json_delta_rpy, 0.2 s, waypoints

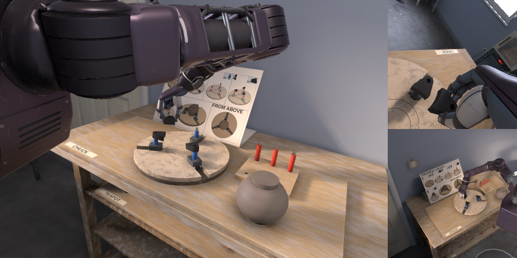R 492 -113 969, -1 0 -100, -13 99 0, 21, tips 12 19 104, 20 55 106, 6 51 105, -8 36 47, -18 35 43. Base. Camera -180 -327 1239, 90 18 -40, 21 -98 5

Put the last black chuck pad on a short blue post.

{"arm": {"position": {"x": 22.3, "y": -46.6, "z": -1.7}, "rotation": {"roll": -0.4, "pitch": 0.2, "yaw": -16.0}, "grip": 0.08, "thumb": {"thumb_x": 1.2, "thumb_y": 13.5, "thumb_z": -2.8}, "index": {"index_x": -1.0, "index_y": -7.1, "index_z": -2.0}, "middle": {"middle_x": -0.4, "middle_y": -5.2, "middle_z": -2.4}, "ring": {"ring_x": -0.4, "ring_y": -0.5, "ring_z": 0.4}, "little": {"little_x": 0.5, "little_y": -0.8, "little_z": 0.7}}, "base": {"forward": 0.0, "left": -0.1, "turn_left": 0.0}}
